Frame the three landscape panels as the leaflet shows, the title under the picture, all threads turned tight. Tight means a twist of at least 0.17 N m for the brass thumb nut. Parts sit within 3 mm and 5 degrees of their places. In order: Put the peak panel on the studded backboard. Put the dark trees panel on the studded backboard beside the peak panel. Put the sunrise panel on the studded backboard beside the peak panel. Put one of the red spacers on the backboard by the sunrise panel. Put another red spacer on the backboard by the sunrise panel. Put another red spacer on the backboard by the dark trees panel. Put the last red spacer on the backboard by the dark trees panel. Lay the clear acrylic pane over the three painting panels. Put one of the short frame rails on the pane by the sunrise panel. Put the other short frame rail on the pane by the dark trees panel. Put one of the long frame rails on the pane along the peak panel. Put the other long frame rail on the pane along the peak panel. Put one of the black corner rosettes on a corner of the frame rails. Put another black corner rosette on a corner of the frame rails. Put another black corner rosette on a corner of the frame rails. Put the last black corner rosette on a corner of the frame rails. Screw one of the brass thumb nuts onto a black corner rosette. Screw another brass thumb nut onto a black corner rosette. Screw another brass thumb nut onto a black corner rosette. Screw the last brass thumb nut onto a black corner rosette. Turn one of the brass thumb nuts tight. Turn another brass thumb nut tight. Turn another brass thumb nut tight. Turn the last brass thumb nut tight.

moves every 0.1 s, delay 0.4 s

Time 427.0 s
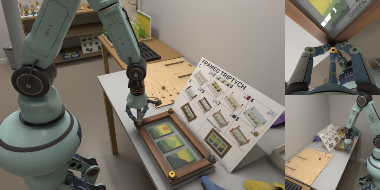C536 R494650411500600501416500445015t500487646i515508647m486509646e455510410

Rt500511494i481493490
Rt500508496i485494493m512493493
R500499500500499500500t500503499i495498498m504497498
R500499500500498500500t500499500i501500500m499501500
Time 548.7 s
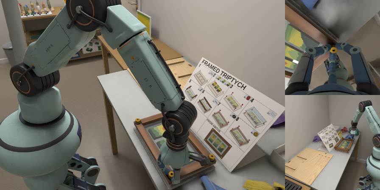C536 R524650346501600500417501445014t500488646i516508647m487508646e471527377

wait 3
Rt501516491i469496482
hold
hold
R500501499500505500500t501516491i468496482
R500501498500510500500t501515491
R499501498501512500500t501515491i468497482
R499501498501511500500t501515492m519484486
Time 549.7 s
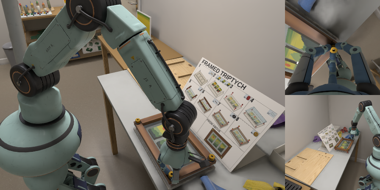C536 R524650346501600500414501449015t500488646i516508647m487508645e471527377

R499501499500507500500t502516492m519483486
R499501499t502516491i467499481
Rt502516491
Rt502516491m518482485
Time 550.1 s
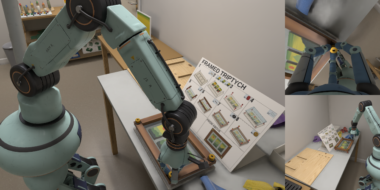C536 R524650346501600500409501458015t500488646i517507647m487509646e471527377

Rt502516492
Rt502516491m519481485
Rt502516491i467499482
Rt502516491
Rt502516491
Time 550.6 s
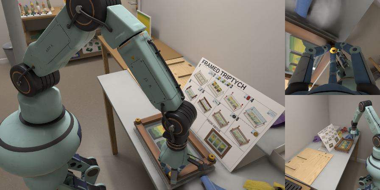C536 R525650345501600500407501463015t500488646i516506646m487510646e471527377

Rt502516491m518481486
Rt502516491
Rt501512493i474496486m514485490
Rt500504498i492499497m505495497
Rt500499500i501501500m499501500
Rt500497500i503502500m497502500
Rt500496500i504504500m495502500
Rt500492500i505506500m493503501
Rt500491500i502504500m496501501
Rt500495500
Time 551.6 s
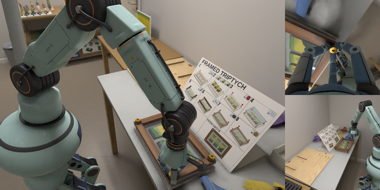C536 R524650345501600500407501464018t500485646i517506646m486511646e471527377

Rt500499500m500499500
hold
Rm500499500
hold
